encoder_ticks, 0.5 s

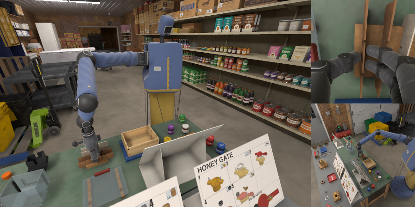R joints 101 33 -123 66 -72 19 -84, 934 -408 847, -5 -3 -100, -90 -44 6, 8, tips 0 -16 177, 15 15 178, -15 15 178. Torso joints 657. Base. Camera 1524 -39 1485, -90 -3 -44, -2 100 -2
3200,2426,649,2798,1224,2266,1096,8,0,-16,177,15,15,178,-15,15,178,657,0,0,2048

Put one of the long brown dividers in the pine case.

3200,2426,649,2798,1224,2266,1097,0,0,-9,177,15,8,178,-15,8,178,657,0,0,2048
